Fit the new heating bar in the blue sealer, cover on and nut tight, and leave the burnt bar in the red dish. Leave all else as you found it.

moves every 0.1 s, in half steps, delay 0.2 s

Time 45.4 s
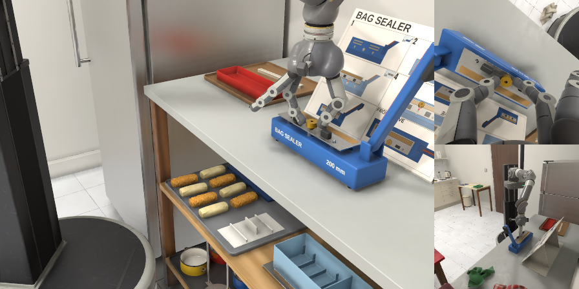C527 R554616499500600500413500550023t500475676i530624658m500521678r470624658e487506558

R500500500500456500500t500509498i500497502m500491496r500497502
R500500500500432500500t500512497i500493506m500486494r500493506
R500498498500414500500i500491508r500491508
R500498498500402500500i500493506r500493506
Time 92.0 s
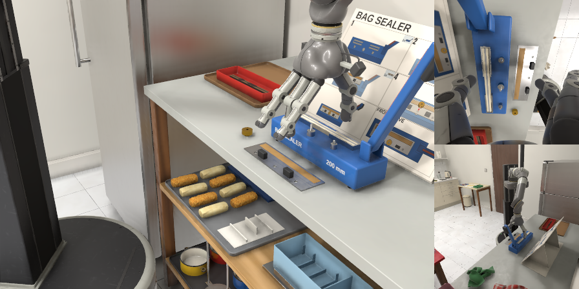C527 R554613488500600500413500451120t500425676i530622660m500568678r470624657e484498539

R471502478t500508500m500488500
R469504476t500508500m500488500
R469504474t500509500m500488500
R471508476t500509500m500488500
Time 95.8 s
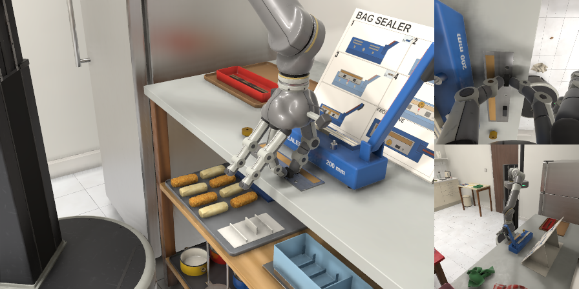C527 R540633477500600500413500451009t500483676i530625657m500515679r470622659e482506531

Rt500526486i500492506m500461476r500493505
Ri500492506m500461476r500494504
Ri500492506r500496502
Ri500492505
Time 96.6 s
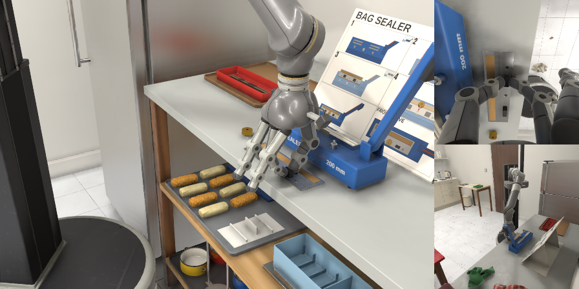C527 R540633477500600500413500451005t500485675i530607670m500513677r470605672e482506531

R500470500
R500448500
R502424500
R502406502500500500500
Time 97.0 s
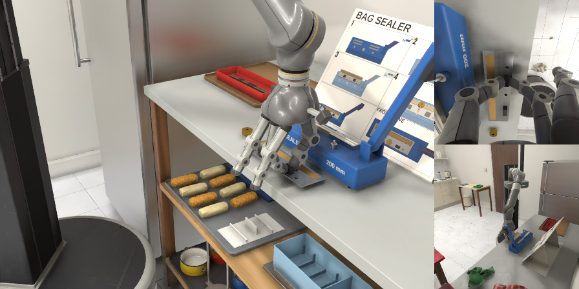C527 R540629477500600500413500451005t500485675i530599675m500513677r470608670e482500532

R519410511
R554438531
R580470544
R586492547
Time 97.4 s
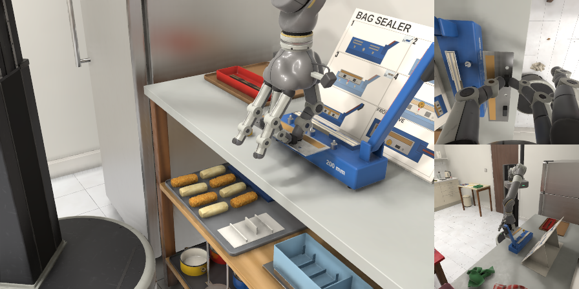C527 R543610478501600500413500451005t500485675i530598675m500513677r470608670e482490537

R570506540
R539518522
R514520507
R504512500
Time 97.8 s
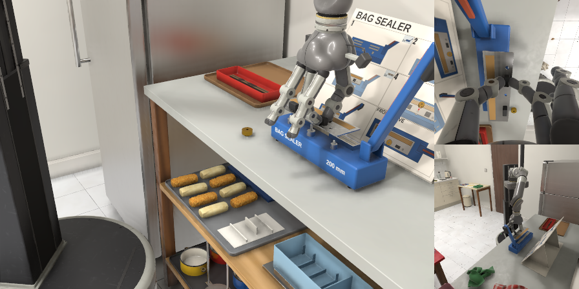C527 R560609488499600499413499450005t500485675i530598676m500513677r470608670e484502537

hold
hold
hold
R500502500
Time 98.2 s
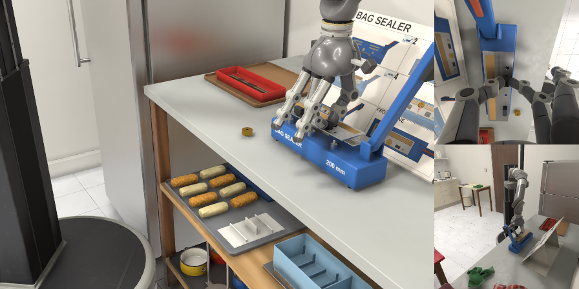C527 R561611488500600500413500451005t500485675i530598676m500513677r470608670e484504537

R498504500
R498508502502500500500
R500508502
R500508500
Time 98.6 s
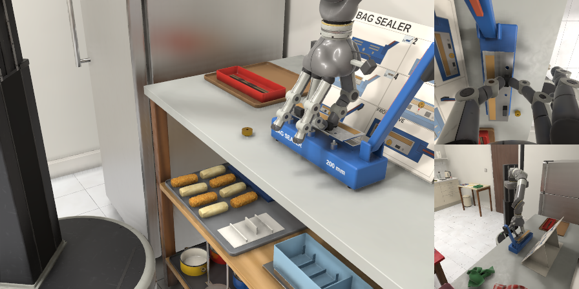C527 R561612488500600500413500451005t500485675i530598676m500513677r470608670e484505536

R500508500
R498510500
R500510500
R500508500502500500500
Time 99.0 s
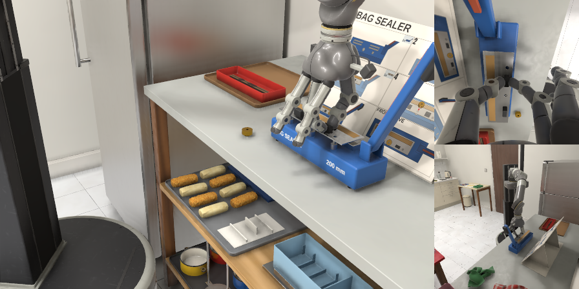C527 R561614488500600501413500451005t500485675i530598676m500513677r470608670e483507536

R500508500
R500508500
R500508500
hold
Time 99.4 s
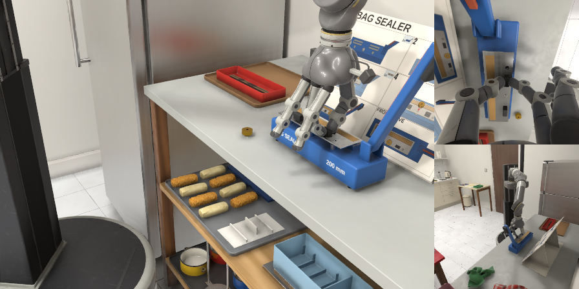C527 R561616488500600501413500451005t500485675i530598676m500513677r470608670e483509535

hold
hold
Rt500520490m500467482
Rt500508497m500487495
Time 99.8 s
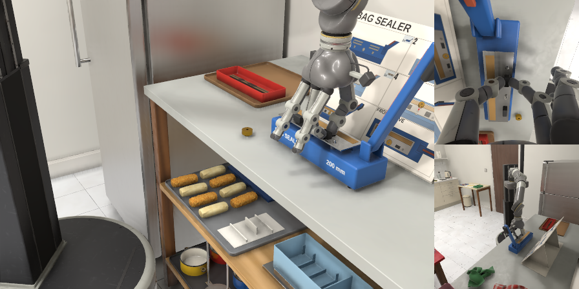C527 R561617488500600501413500451005t500485675i530598676m500513677r470608670e483509535

Rt500499500m500501500
Rt500498500m500502500
Rt500497500m500503500
Rt500497500m500503500
Rt500488500i500512493m500512500r500507495
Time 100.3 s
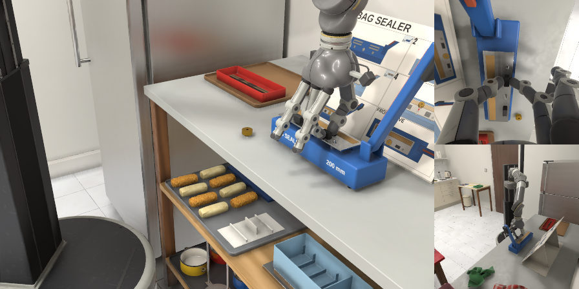C527 R561617488500600501413500451011t500482675i530598676m500516678r470608670e483509535

Rt500484500i500515491r500511492
Rt500484500i500515490r500509494
Rt500488500i500513490r500506495
Rt500498500i500512490m500502500r500506494
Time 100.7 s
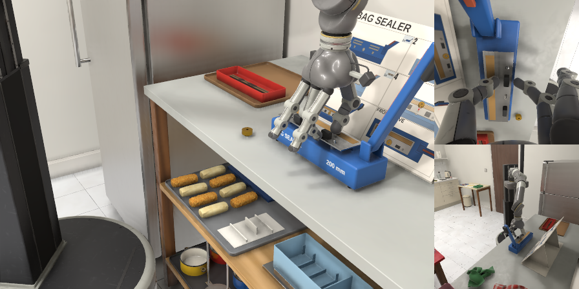C527 R561617488500600501413501451035t500468675i530611668m500527678r470616664e483509535

Rt500504500i500509493r500507494
Ri500506496r500506495
hold
R500498500
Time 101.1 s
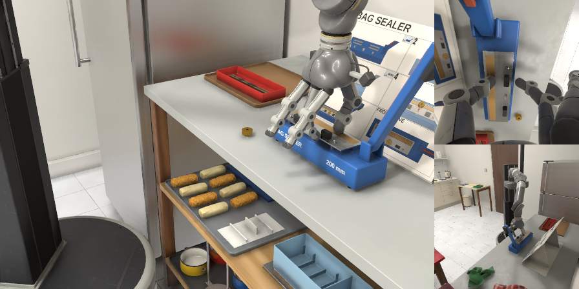C527 R561617488500600501413501451038t500467675i530624657m500529678r470624658e483509535

R500486500
R498472502i500501499
R483464515500496502500
R468462530500494502500
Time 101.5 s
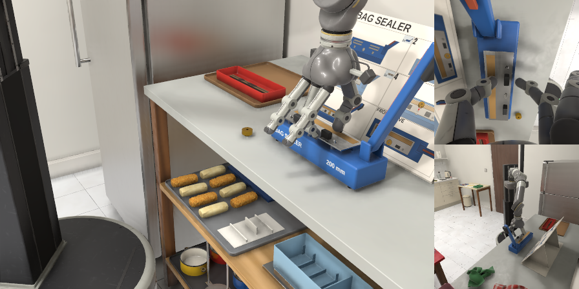C527 R561614488500600501413501451036t500469675i530624658m500529678r470625657e483506535

R456470546498492500500
R443488559498488500500i500502498
R432502565500486502500
R426506572500484502500
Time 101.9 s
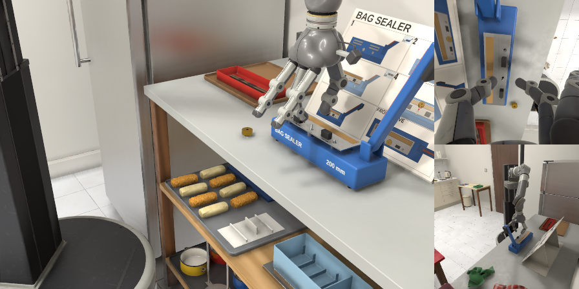C527 R551608498500600501417501445036t500469675i530623658m500529678r470625657e484486547

R416506582500482500500
R411512587500482500500
R413522584498484502500
R430548566500490504500
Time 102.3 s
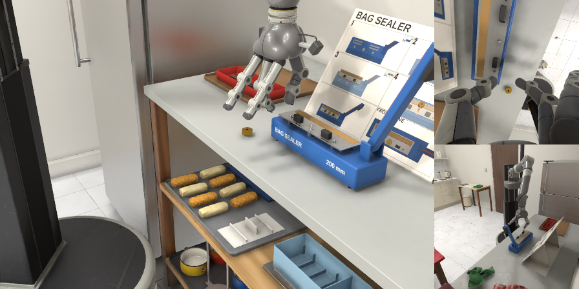C527 R533610515501600500425501434036t500469675i530623659m500529678r470625657e479469557

R451570547500494502500
R471566526
R485542513
R494520506
